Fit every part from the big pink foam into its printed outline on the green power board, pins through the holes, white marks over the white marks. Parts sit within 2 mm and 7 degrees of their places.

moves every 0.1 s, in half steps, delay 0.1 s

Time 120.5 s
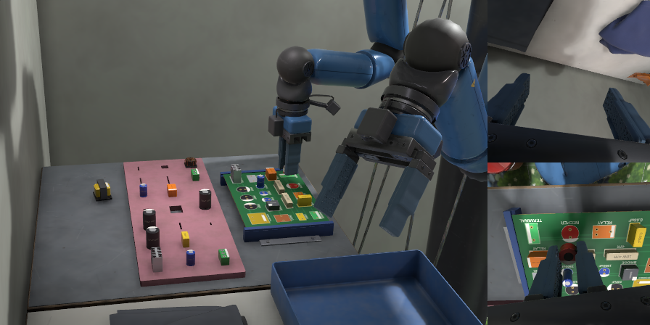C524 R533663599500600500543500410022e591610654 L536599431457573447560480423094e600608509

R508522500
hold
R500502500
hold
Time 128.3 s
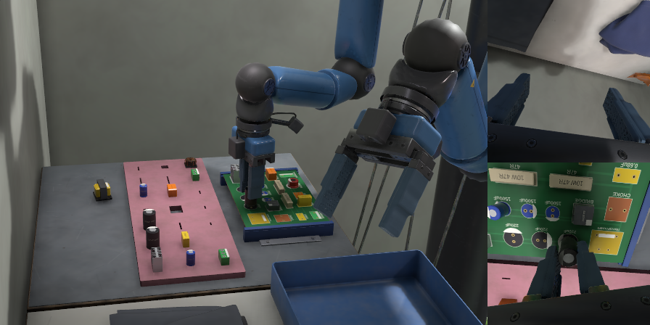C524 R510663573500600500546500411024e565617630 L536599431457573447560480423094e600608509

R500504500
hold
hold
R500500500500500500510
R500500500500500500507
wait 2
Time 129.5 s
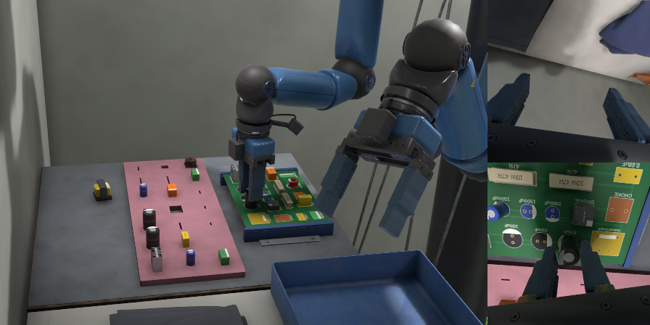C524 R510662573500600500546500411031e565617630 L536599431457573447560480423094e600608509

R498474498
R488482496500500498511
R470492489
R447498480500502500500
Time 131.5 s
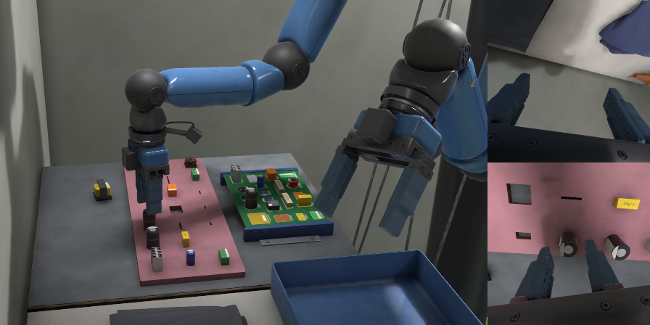C524 R461662554500600500545500411042e526604601 L536599431457573447560480423094e600608509

R498518500
R500522500
R500520500
R500514500
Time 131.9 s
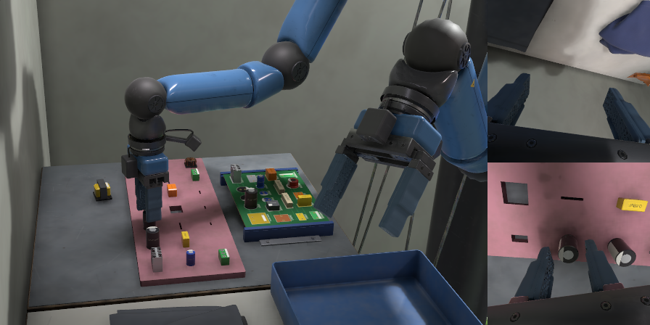C524 R461667554500600500546500411042e526603601 L536599431457573447560480423094e600608509

R500506500500500500479
hold
hold
hold
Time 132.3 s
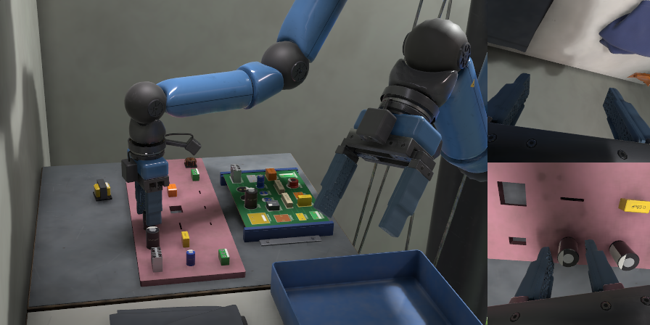C524 R461667554500600500546500411027e526603601 L536599431457573447560480423094e600608509

hold
hold
R500492500
R500480500500500500496
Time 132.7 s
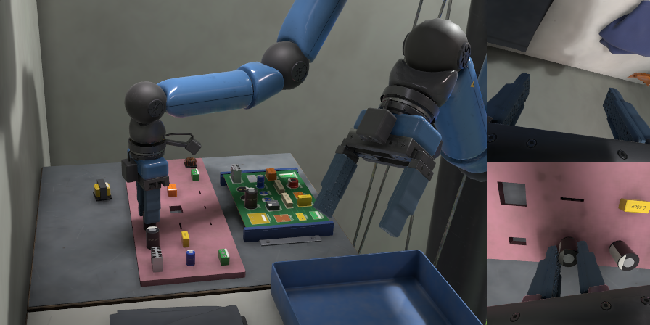C524 R461667554500600500546500411024e526603601 L536599431457573447560480423094e600608509

R506470506500506500500
R517466515500516500500
R533470527500532500500
R550486544500550500500
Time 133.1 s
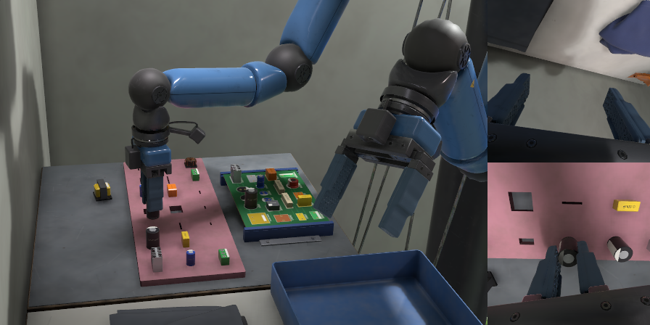C524 R465660557500600500533500406024e530606604 L536600431457573447560480423094e600608509

R570498561500570500500
R587500573500586500500
R597500582500594498500
R599500584500598498500
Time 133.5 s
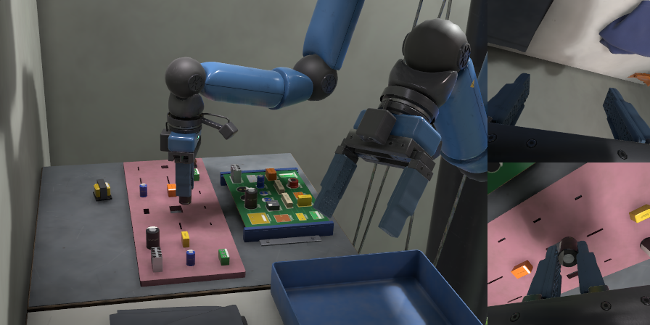C524 R483660572500600499473499404024e548615617 L536599431457573447560480423094e600608509

R595502580500594498500
R587502573502588498500
R572502561502572498500
R552502546500554500500
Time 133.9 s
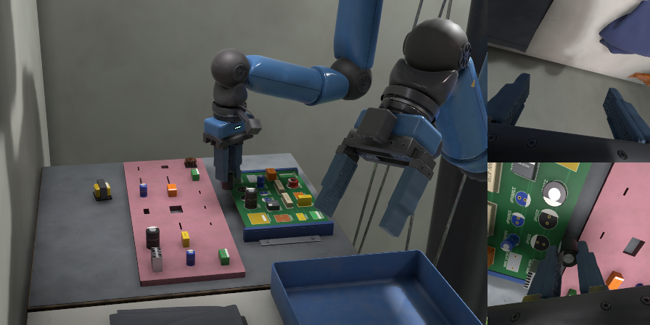C524 R502660588500600500420500440024e567617631 L536599431457573447560480423094e600608509

R533504529500534500500
R516508513500516500500
R504510504
hold
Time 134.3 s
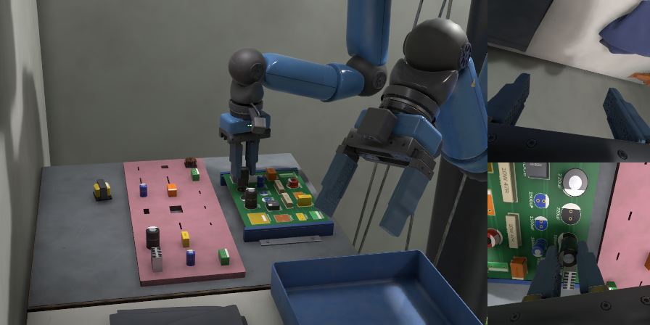C524 R506661592500600499411500454024e573617634 L536599431457573447560480423094e600608509

hold
hold
hold
R500500500502502500500
R502502498
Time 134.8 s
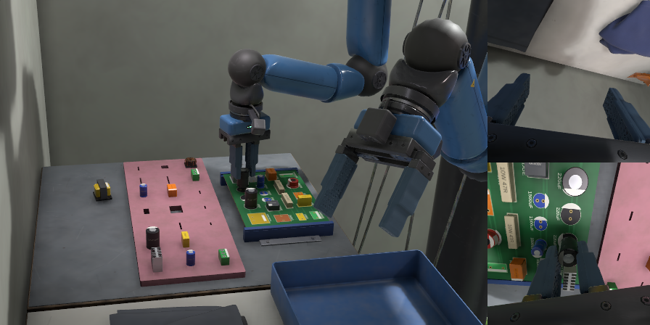C524 R506661592500600500411500455024e573617634 L536599431457573447560480423094e600608509

R502506498
R500508500
R500508502
R500508500
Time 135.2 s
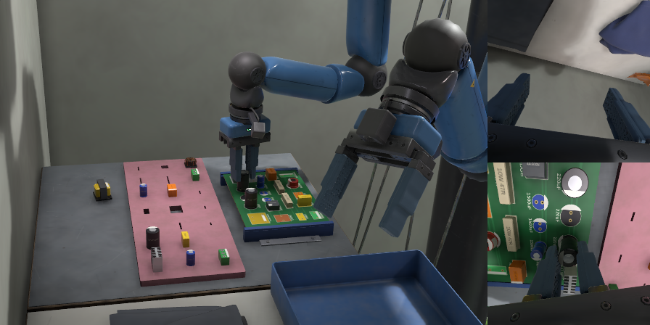C524 R506663592500600500411500455024e573617634 L536599431457573447560480423094e600608509

R500506500
hold
hold
R500500500500500500510
R500500500500500500507
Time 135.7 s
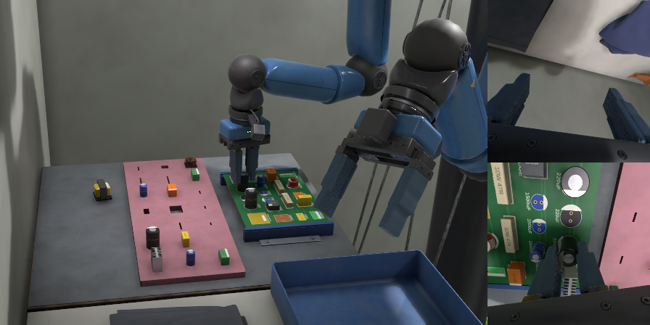C524 R506664592500600500411500455024e573617634 L536599431457573447560480423094e600608509

hold
hold
R500494500
R502482500
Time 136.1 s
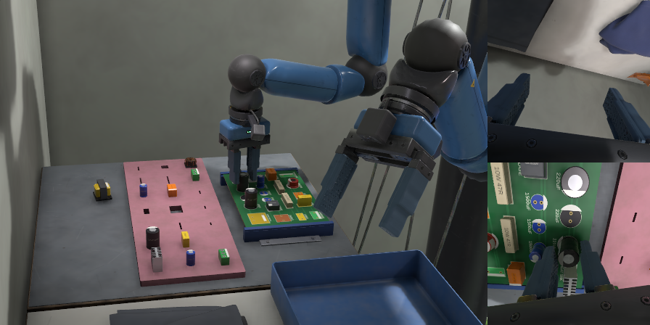C524 R506664592500600500411500455031e573617634 L536599431457573447560480423094e600608509

R500474500
R496474500
R486480499
R468492497500500500503
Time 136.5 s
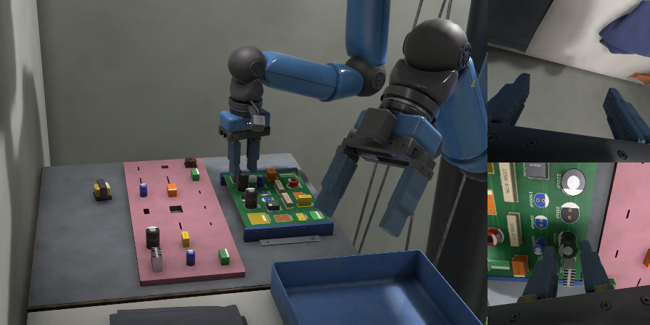C524 R505658592500600500411500455031e571617633 L536599431457573447560480423094e600608509

R444500496
R418500495
R398500492
R384500491
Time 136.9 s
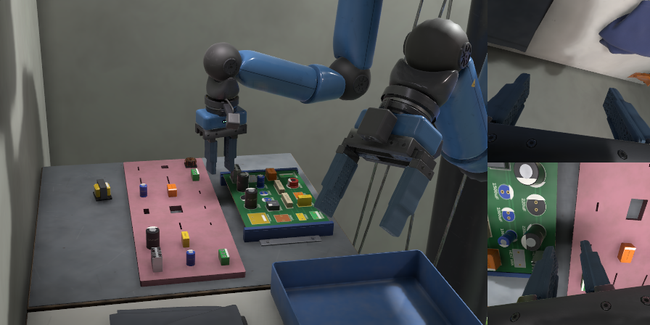C524 R488658591500600500411500455034e558617626 L536599431457573447560480423094e600608509

R380500491500500500500
R382500491
R398508492
R420520493
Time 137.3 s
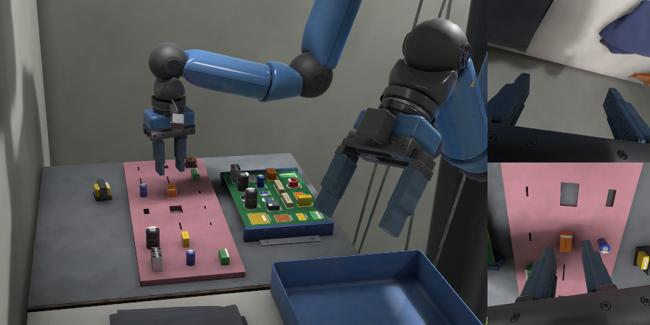C524 R463659589501600500411501455034e536612618 L536599431457573447560480423094e600608509

R444526496
R468522499
R486514499
R496506498
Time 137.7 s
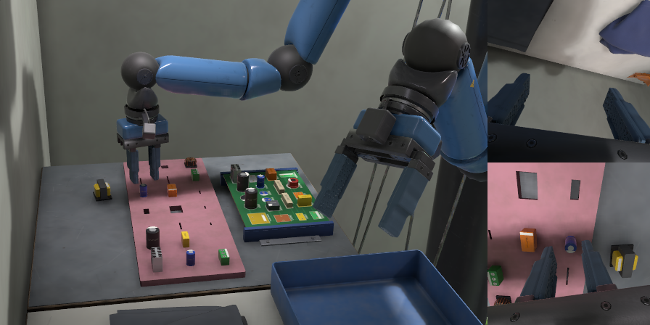C524 R454664588501600500411501455034e529609616 L536599431457573447560480423094e600608509

hold
hold
hold
R500506500
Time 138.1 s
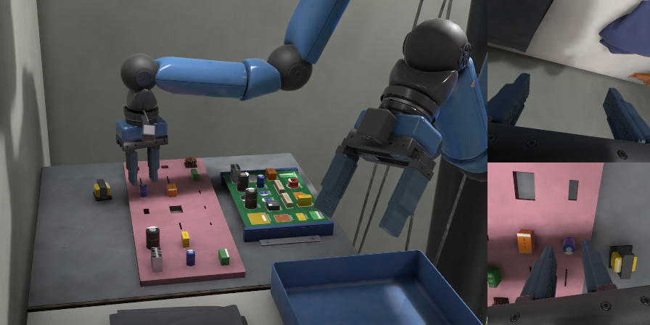C524 R454664588500600500411500455034e529609616 L536599431457573447560480423094e600608509

R500516502
R500522502
R500522500
R500516500
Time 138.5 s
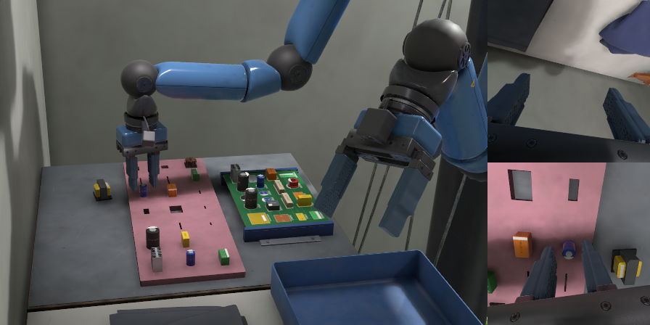C524 R454669588500600500411500455034e529609616 L536599431457573447560480423094e600608509

R500510500500500500478
hold
hold
hold
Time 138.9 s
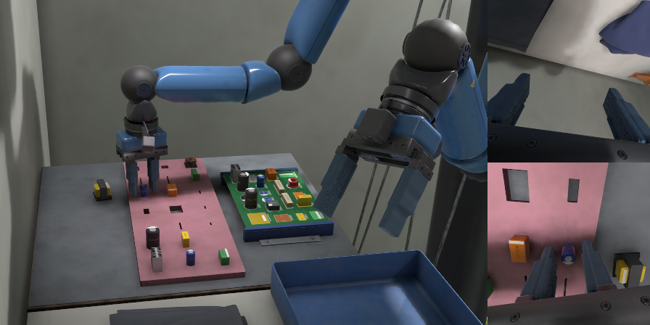C524 R454670588500600500411500455022e529609616 L536599431457573447560480423094e600608509

hold
hold
R502498500
R502486500500500500496
R502472500500498500500
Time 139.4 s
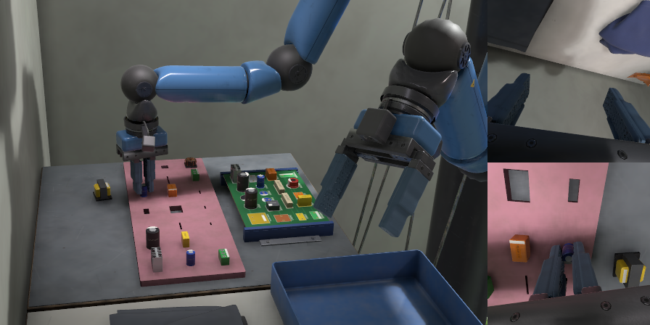C524 R454669588500600500411500455015e529609616 L536599431457573447560480423094e600608509

R510452500500486500500
R522436501500470500500
R538440501500446500500
R554456500500422500500
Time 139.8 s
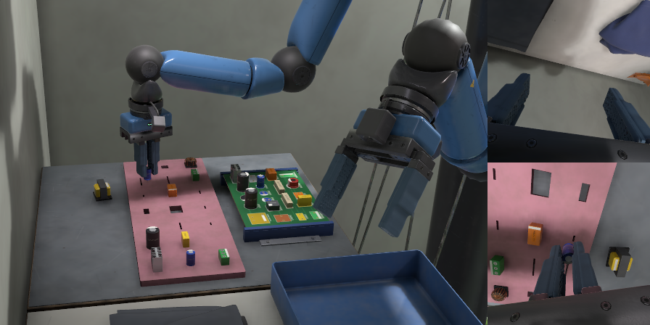C524 R459657588500600500424500435015e533611617 L536599431457573447560480423094e600608509

R566476501500408498500
R572492501500400498500
R572500501500398500500
R570500501500398500500
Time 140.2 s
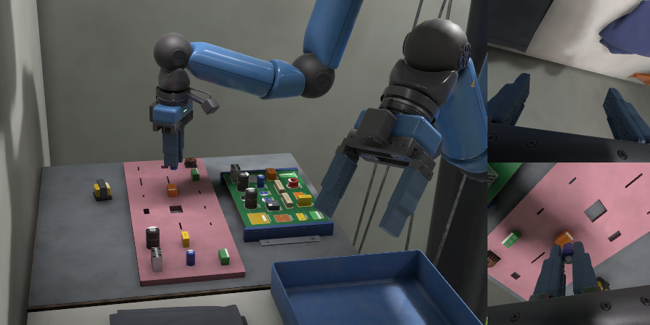C524 R474654588499600500488500401015e545615620 L536599431457573447560480423094e600608509

R570500501500398498500
R572500501500398498500
R572500501500398500500
R572500501500398500500
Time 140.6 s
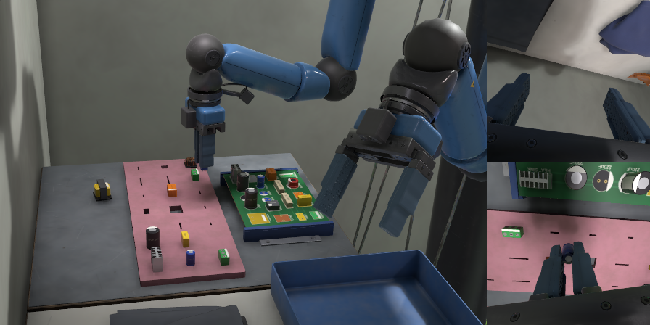C524 R490654588500600500562500421015e558617625 L536599431457573447560480423094e600608509

R570502501500398500500
R570502501500396500500
R570500501500398500500
R570500501500400500500
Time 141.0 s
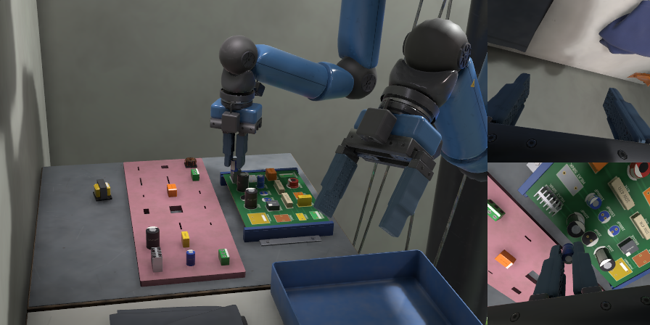C524 R505654588499600500599500488015e569617632 L536599431457573447560480423094e600608509

R562508502500412498500
R550520502500428498500
R532534499500452500500
R516542501500474500500
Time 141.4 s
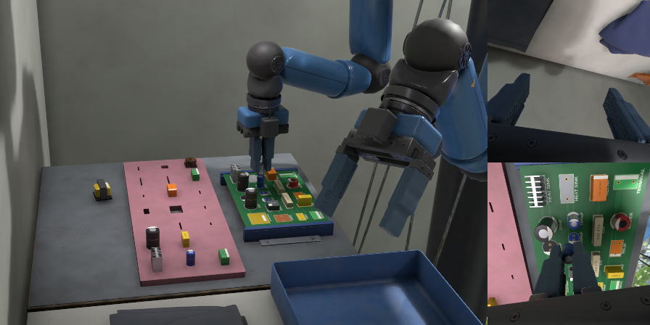C524 R517658589500600500591500542015e576616639 L536599431457573447560480423094e600608509

R506536500500490500500
R502524500
R500512500
hold
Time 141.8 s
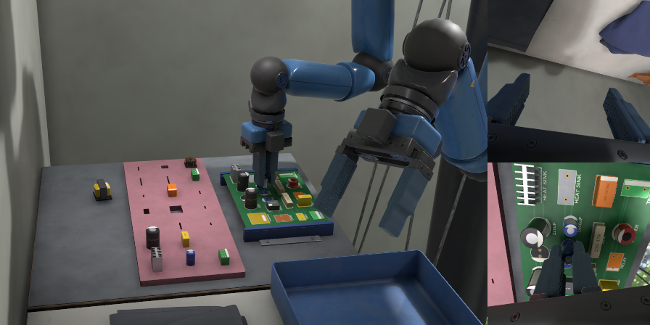C524 R517664589500600500589500546015e578616640 L536599431457573447560480423094e600608509

hold
hold
R500500500500504500500
R500502498500508500500
R502504498500508500500
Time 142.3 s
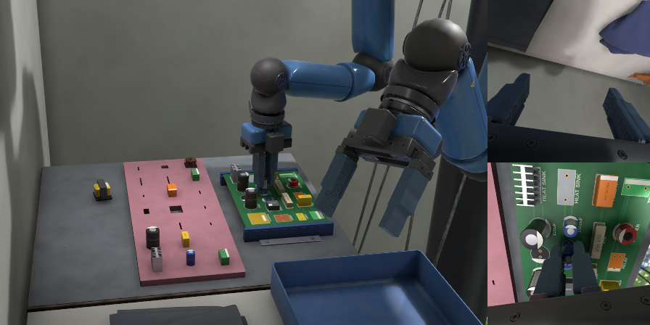C524 R517664588500600500590500543015e578616640 L536599431457573447560480423094e600608509

R502508500
R500510502
R500508500
R500506500
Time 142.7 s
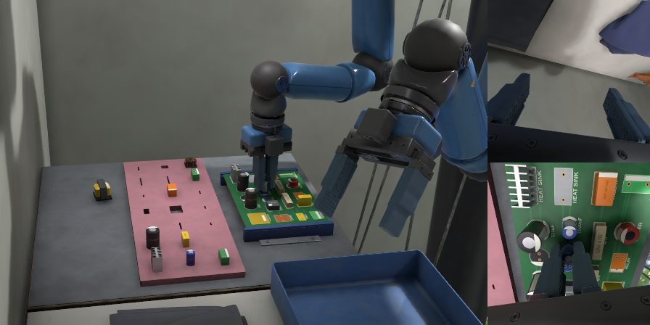C524 R517666588500600500591500541015e578616640 L536599431457573447560480423094e600608509

hold
hold
R500500500500500500510
R500500500500500500506
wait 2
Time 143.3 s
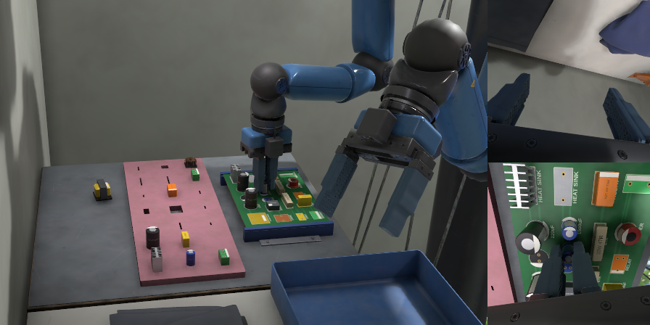C524 R517667588500600500591500542022e578616640 L536599431457573447560480423094e600608509

hold
hold
R500496500
R500486500
R500476500
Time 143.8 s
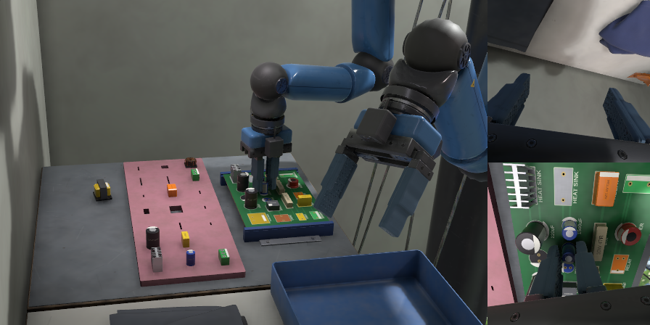C524 R517666588500600500591500542021e578616640 L536599431457573447560480423094e600608509

R500466500
R500462500500500500528
R494474502
R484488501
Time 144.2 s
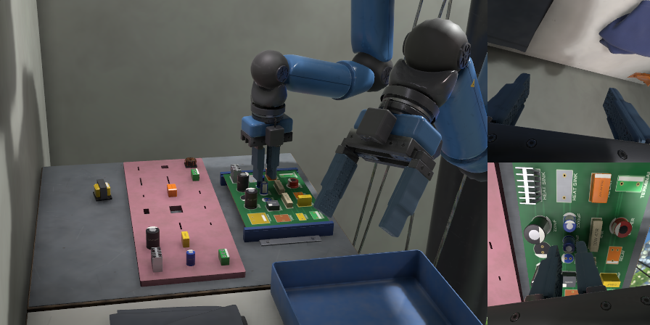C524 R517659588500600500591500542021e577616639 L536599431457573447560480423094e600608509

R462496501
R438500500
R412500501500502500500
R392500500
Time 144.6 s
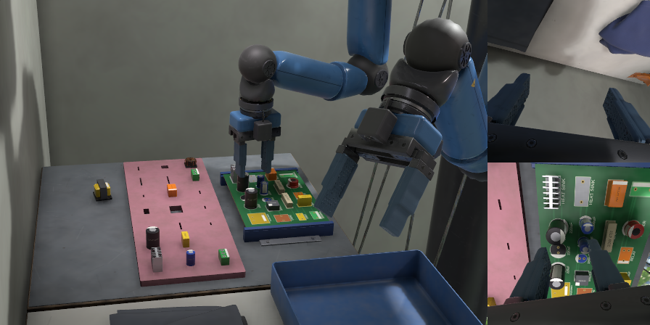C524 R507658589500600500591500541049e569617632 L536599431457573447560480423094e600608509

R382500501500504500500
R378500501
R374498501
R374498501502502502500
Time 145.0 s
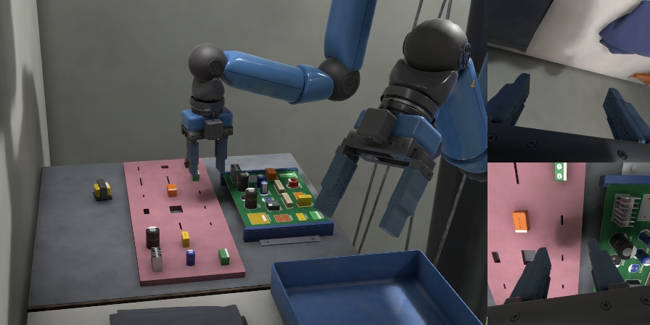C524 R480658589501600499592499539049e548615621 L536599431457573447560480423094e600608509

R374498501502504502500
R376500501500504502500
R380500499
R388504500500502502500
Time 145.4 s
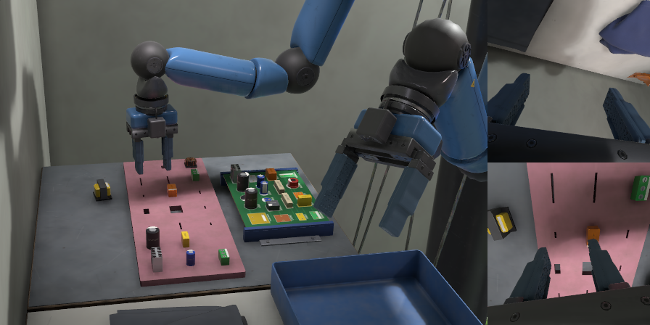C524 R453658589501600500593499537049e524607615 L536599431457573447560480423094e600608509

R408514500
R430526499500502502500
R456526498
R478520497
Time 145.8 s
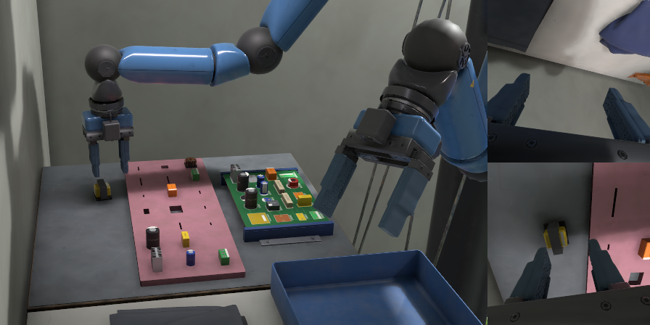C524 R434662589501600500593499536049e509596612 L536599431457573447560480423094e600608509

R492510498
hold
hold
R502500500
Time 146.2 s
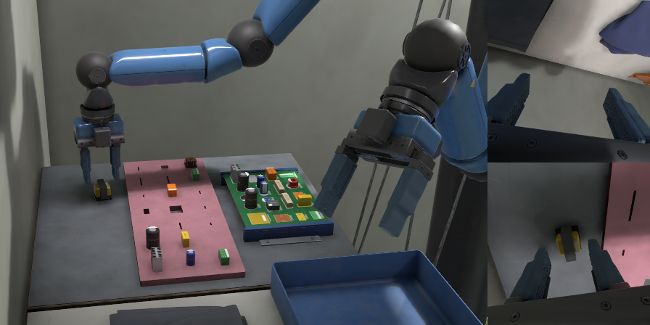C524 R432664589500600500593500536049e508595612 L536599431457573447560480423094e600608509

R502502500
R500508500
R500516502
R500522502
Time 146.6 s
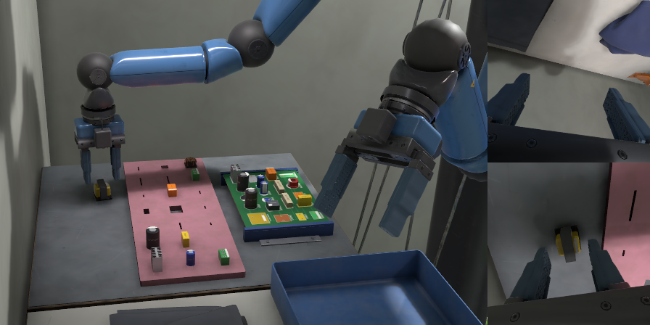C524 R432666589500600500593500536049e508595612 L536599431457573447560480423094e600608509

R500524500
R500516500
R500508500500500500478
R500504500
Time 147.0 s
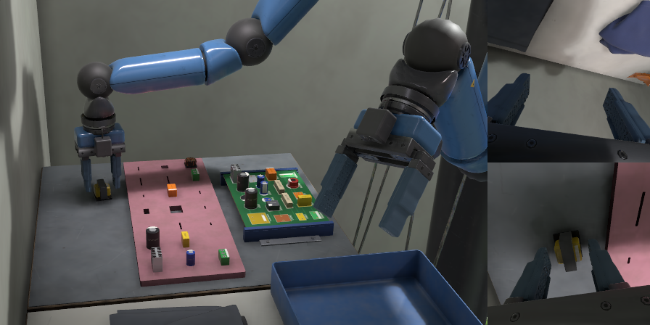C524 R432670589500600500593500536049e507595612 L536599431457573447560480423094e600608509

hold
hold
hold
hold
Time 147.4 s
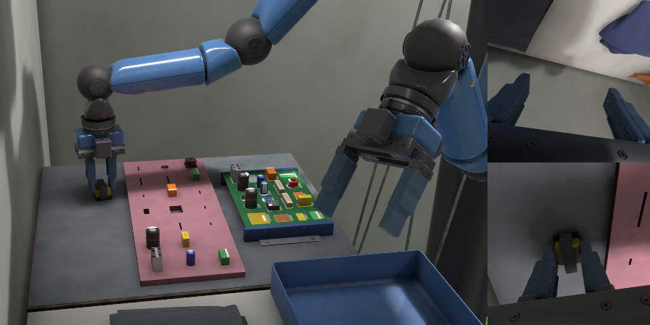C524 R432670589500600500593500536030e507594612 L536599431457573447560480423094e600608509

R502498500
R512488496500500500496
R526472491
R549450482500502500500
R571432475500504500500
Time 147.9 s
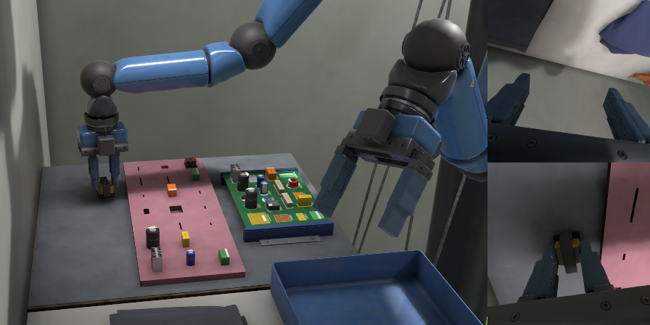C524 R436666588500600500593500536030e514600612 L536600431457573447560480423094e600608509

R595434468500506500500
R616448461500506498500
R626470457500506498500
R626488455500508498500
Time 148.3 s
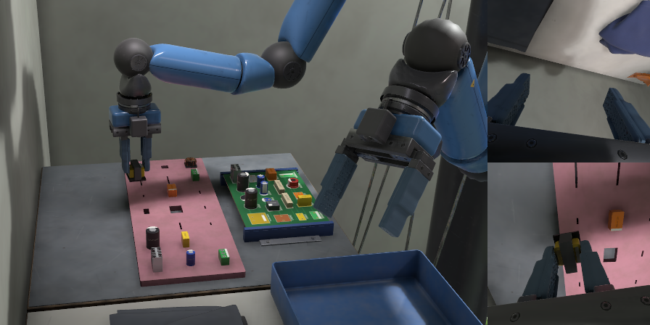C524 R458653580499600500595501532030e533610613 L536599431457573447560480423094e600608509

R626498455500508498500
R626500455500506498500
R626500455500506498500
R626500457500508498500
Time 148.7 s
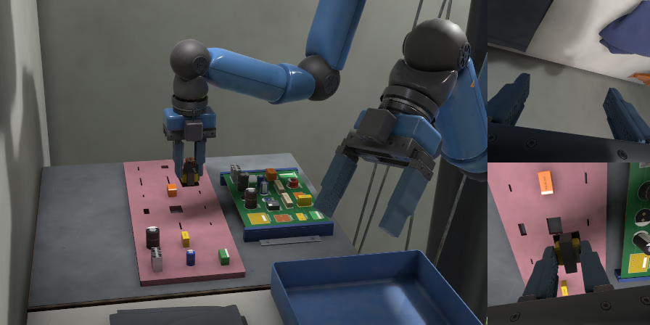C524 R486652570499600500596501527030e550615617 L536599431457573447560480423094e600608509

R614502460500506498500
R599502466498506498500
R575508473
R549518482500502498500
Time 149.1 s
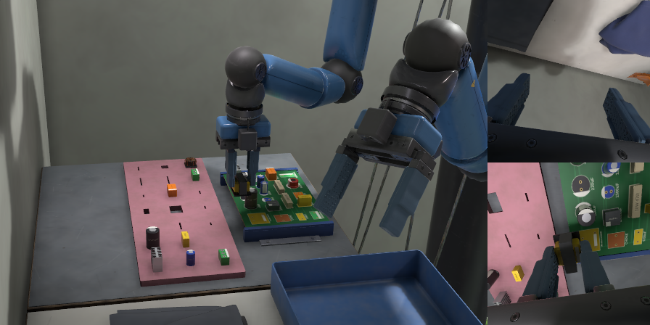C524 R510653562499600500598501522030e559617622 L536599431457573447560480423094e600608509

R524534491
R508544496
R502538498
R500526500
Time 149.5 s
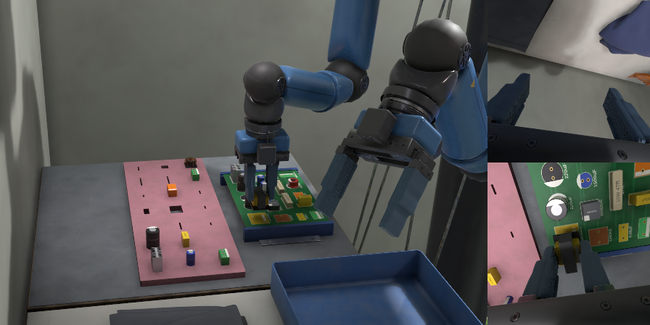C524 R514660560500600500598499521030e561617623 L536599431457573447560480423094e600608509

R500512500
hold
hold
hold
R500500502500502500500
